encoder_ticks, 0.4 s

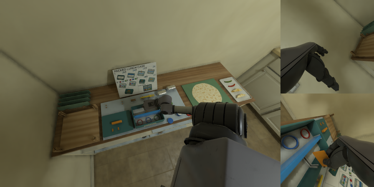R joints -39 35 113 35 -22 -48, 310 -399 133, 39 -28 -88, 67 74 6, 0, tips 15 38 124, 21 53 125, 5 52 124, -12 42 56, -28 40 52. L joints -32 7 139 153 41 -159, 386 238 296, 52 30 -80, -83 -7 -56, 96, tips 15 12 123, 26 -105 124, 5 -106 125, -16 -106 122, -40 -102 103. Torso joints 795. Base. Camera 191 -60 953, 23 -45 -86, -89 -46 0
1599,2452,3332,2442,1796,1507,0,15,38,124,21,53,125,5,52,124,-12,42,56,-28,40,52,1689,2132,3625,3784,2516,243,96,15,12,123,26,-105,124,5,-106,125,-16,-106,122,-40,-102,103,795,0,0,2048

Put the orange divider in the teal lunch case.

1610,2443,3324,2447,1777,1498,0,17,57,116,20,41,120,5,45,121,-12,43,56,-27,40,51,1689,2133,3625,3784,2516,244,96,15,12,123,26,-105,124,5,-106,125,-16,-106,122,-40,-102,103,795,0,0,2048
